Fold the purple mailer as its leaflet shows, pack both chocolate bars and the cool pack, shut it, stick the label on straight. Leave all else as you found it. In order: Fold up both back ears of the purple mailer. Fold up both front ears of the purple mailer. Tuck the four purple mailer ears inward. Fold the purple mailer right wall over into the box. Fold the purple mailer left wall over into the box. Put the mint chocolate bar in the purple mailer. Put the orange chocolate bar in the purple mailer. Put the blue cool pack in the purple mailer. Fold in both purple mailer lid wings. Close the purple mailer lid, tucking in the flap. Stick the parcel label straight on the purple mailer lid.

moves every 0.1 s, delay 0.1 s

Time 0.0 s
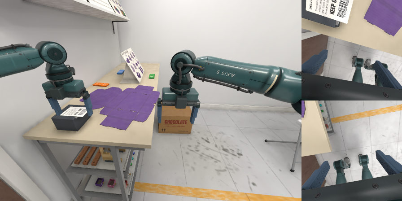C530 R528573340501600500600499497110e593527302 L434567344500600500600500497110e390522283 E502530

hold
R500498500 L500498500
R500492500e500492500 L500492500e500492500
R500484500e500484500 L500484500e500484500
R500477500e500478500 L500477500e500478500
R500473500e499476500 L500473500e501477500
R500475500e499477500 L500475500e501478500
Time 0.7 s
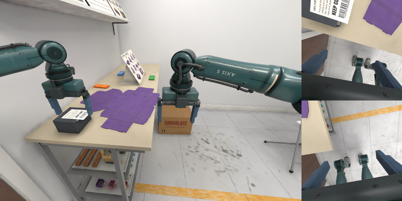C530 R528572340501600500600499497110e593526302 L434566344500600500600500497110e390522283 E502530

R500479500e500480500 L500479500e500480500
R500480500e500480500 L500480500e500480500
R500481500e500480500 L500481500e500480500
R500481500e500480500 L500481500e500480500
R500482500e500481500 L500482500e500480500
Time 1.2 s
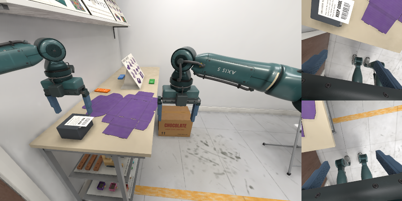C530 R528571340501600500600499497110e592526302 L434565344500600500600500497110e390521283 E502530

R500480500e500480500 L500480500e500480500
R500481500e500481500 L500480500e500481500
R500483500e501482500 L500484500e499482500
R500489500e501486501 L500490500e499485500
R500496500e501493500
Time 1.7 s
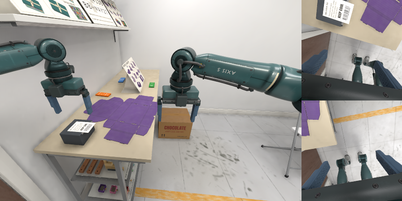C530 R528571340501600500600499497110e592526302 L434565344500600500600500497110e390521283 E502530

hold
hold
hold
hold
hold
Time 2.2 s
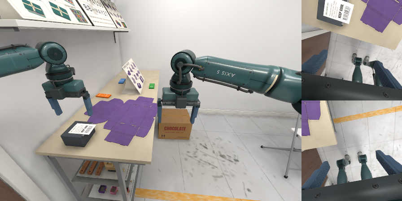C530 R528573340501600500600499497110e593527302 L434567344500600500600500497110e390522283 E502530

B501499501
B502497503
B502495505
B503493506
B504492507
B506490509
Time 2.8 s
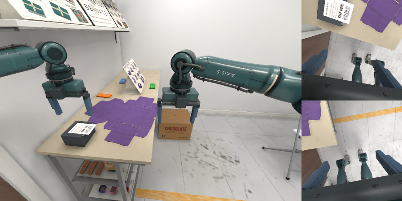C530 R528573340501600500600499497110e593527303 L434567344500600500600500497110e390522283 E502530

B506489511
B507487512
B508485514
B509483515
B510482517
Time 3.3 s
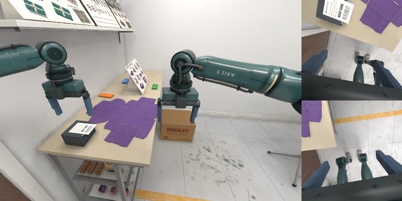C530 R528573340501600500600499497110e593527303 L434567344500600500600500497110e390522283 E502530

B510481518
B511479520
B512478521
B514476522
B514475523
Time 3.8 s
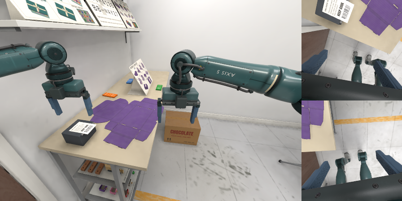C530 R528573340501600500600499497110e593527303 L434567344500600500600500497110e390522283 E502530

B514473524
B515472526
B516471527
B517470529
B518469529
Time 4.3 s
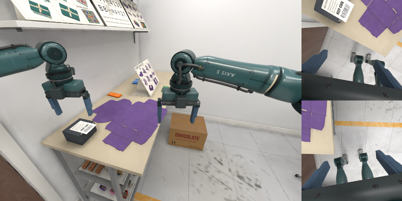C530 R528573340501600500600499497110e593527303 L434567344500600500600500497110e390522283 E502530

B518467530
B519466531
B519465533
B520465534
B521464535
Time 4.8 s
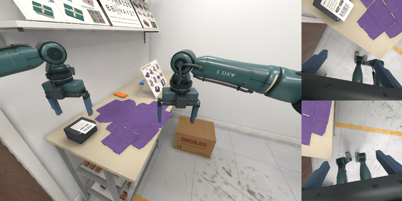C530 R528573340501600500600499497110e593527305 L434566344500600500600500497110e391522283 E502530

B521463535
B521461536
B522461536
B522461537
B523461537
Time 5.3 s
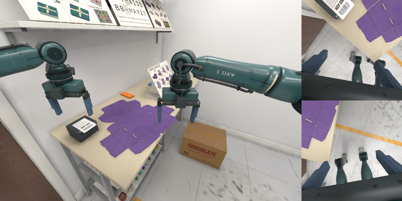C530 R528573340501600500600499497110e593527303 L434566344500600500600500497110e390522283 E502530

B523460538
B523459538
B523458539
B524458539
B524458540
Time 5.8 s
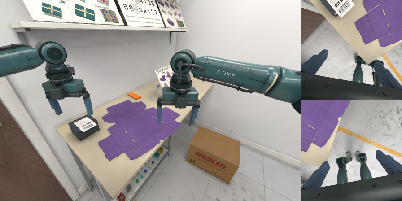C530 R528573340501600500600499497110e593527303 L434567344500600500600500497110e390522283 E502530

B524459539
B524458539
B524458540
B523458540
B523458539
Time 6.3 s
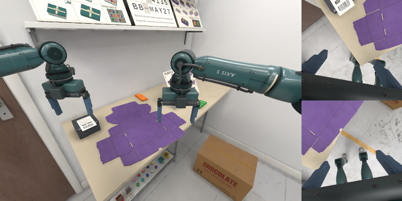C530 R528573340501600500600499497110e593527302 L434567344500600500600500497110e390522283 E502530

B524458539
B524458539
B524458539
B523459539
B523459539
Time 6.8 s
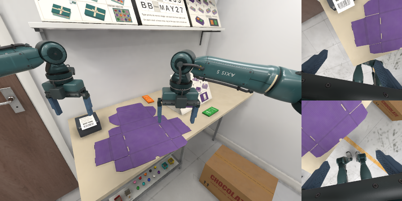C530 R528573340501600500600499497110e594527305 L434567344500600500600500497110e391522282 E502530

B523460538
B522461537
B522462536
B521462535
B521462535
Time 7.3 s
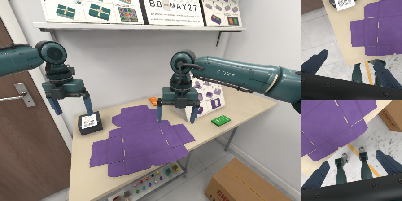C530 R528573340501600500600499497110e592527302 L434567344500600500600500497110e390522283 E502530

B521463535
B521464534
B520465533
B519465532
B518467531
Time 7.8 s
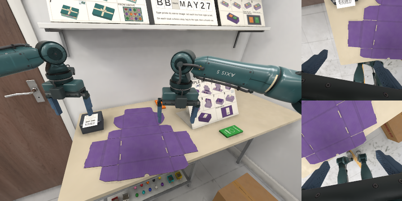C530 R528573340501600500600499497110e593527302 L434567344500600500600500497110e390522283 E502530

B518468530
B517469529
B516470528
B515472526
B515473525
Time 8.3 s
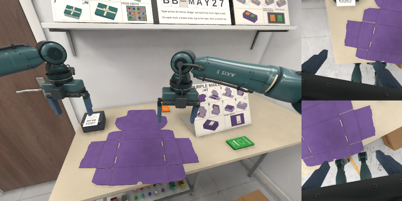C530 R528573340501600500600499497110e593527302 L434567344500600500600500497110e390522283 E502530

B515474524
B514475523
B513477522
B511479520
B511480519
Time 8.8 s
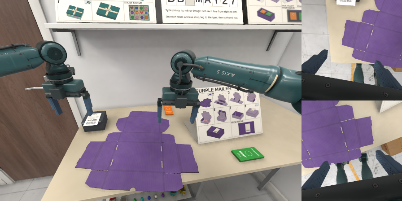C530 R528573340501600500600499497110e592527302 L434567344500600500600500497110e390522283 E502530

B510481517
B509483516
B508485514
B508486513
B507487512
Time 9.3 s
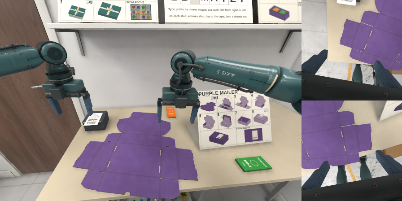C530 R528573340501600500600499497110e593527302 L434567344500600500600500497110e390522283 E502530

B506489510
B505491508
B504493507
B503495506
B502496504
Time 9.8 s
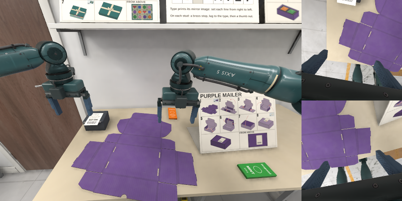C530 R528573340501600500600499497110e593527302 L434567344500600500600500497110e390522283 E502530

hold
hold
hold
hold
E504507
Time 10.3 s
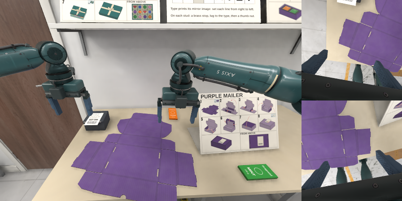C530 R528573340501600500600499497110e593527302 L434567344500600500600500497110e390522283 E502530

E515527
E528551
E536565
E531557
hold
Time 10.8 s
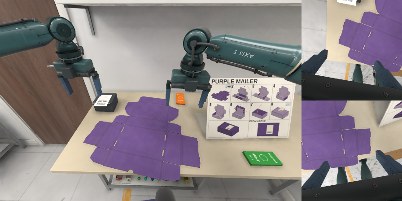C539 R538569339501600500599499488110e599523296 L444563351500600500599500488110e395519295 E507539

hold
hold
hold
hold
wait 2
R500500500500500500460 L502518511500501500478
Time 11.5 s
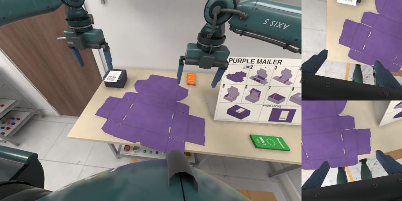C546 R545567338501600500598499481110e603521291 L453561356500600500598500481110e400516303 E511546

R500500500500500500460 L505537522500503500460
R500500501500500500460 L505547528500504500461
R500500501500500500460 L506546528500503500460
R500500499500500500460 L506545527501503500460e519516518
R500500499500500500460 L506546528501504500460e521515517
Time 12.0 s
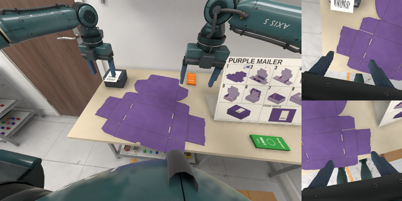C546 R545567338501600500598499481083e603521291 L455578366500600499597500477078e405523309 E511546

R500501500500500500460 L505545528501504500460
R500500500500500500460 L505546528501503500460
R500500500500500500460 L506546528501503500460
R500500500500500500460 L506543526501503500460
R500500500500500500462 L504527517501502500467
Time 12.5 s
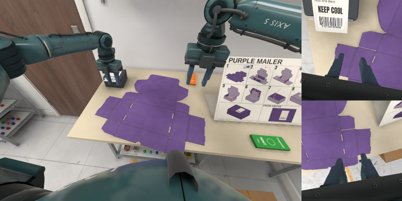C546 R545567337501600500598499481038e603521291 L458601380500600500596500471033e417533318 E511546

L501510507
hold
R500500500
hold
R499501500500500501500
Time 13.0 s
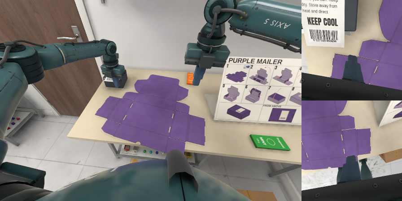C546 R545567337501600500598499481000e603521291 L459608385500600500595500470000e422537320 E511546

R495501498499501503500
R489502497498503506500e501501500
R482504495497505510500e501502500
R477504493495507513500e502505500
R472503491494509516500e502506500
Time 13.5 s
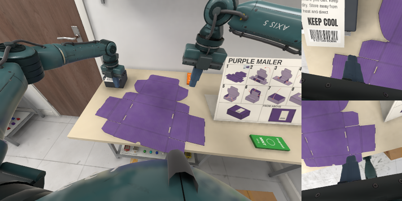C546 R541568336492600498597507478000e603522291 L459608385500600500595500470000e422537320 E511546

R466500490492511519500e502505500
R461498488490514521500e503509500
R457493488487517524500e503509500
R455488488483520527500e506511498
R455481490479522528500e506512498
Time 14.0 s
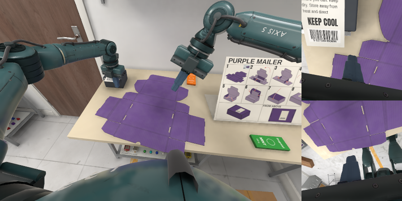C546 R523568331458590488582533454000e604526291 L459608385500600500595500470000e422537320 E511546

R456474494476524529500e504512499
R458468499471527530500e505513498
R464464506466529530500e505514498
R471459514462531530500e505515498 L500499500
R480461523458531530500e506516497 Le499500500
